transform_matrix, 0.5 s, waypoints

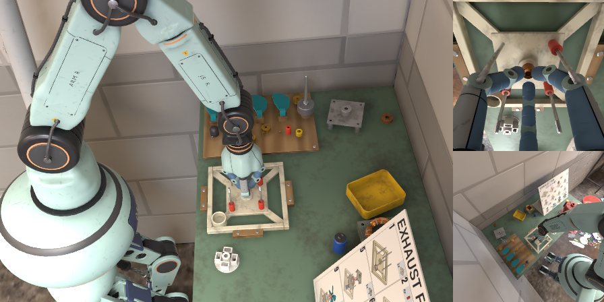R 340 -70 41, 0 -1 -100, 72 -70 1, 12, tips 0 -14 146, 12 7 147, -13 8 146. Base. Camera 215 -779 1035, 8 64 -77, 96 -25 -10
matrix: 0.696 0.718 0.004 0.340 0.718 -0.696 -0.007 -0.070 -0.002 0.008 -1.000 0.041; gripper: 0.012; thumb: 0.000 -0.014 0.146; index: 0.012 0.007 0.147; middle: -0.013 0.008 0.146
base: 0.000 0.000 0.000

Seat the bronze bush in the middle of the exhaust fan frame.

matrix: 0.695 0.719 0.004 0.340 0.719 -0.695 -0.008 -0.071 -0.003 0.009 -1.000 0.042; gripper: 0.000; thumb: 0.000 -0.006 0.147; index: 0.004 0.002 0.147; middle: -0.006 0.003 0.147
